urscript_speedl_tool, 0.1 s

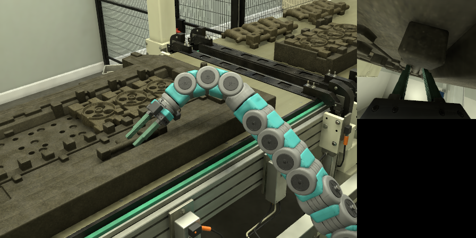R -170 665 1079, -72 55 -41, 59 20 -78, 32. Camera 917, -2 49 87, 100 5 0

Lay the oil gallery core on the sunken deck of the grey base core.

speedl(in_tool([-0.015, 0.001, -0.116, 0.05, -0.05, -0.05]), a=5)
rq_move(76)
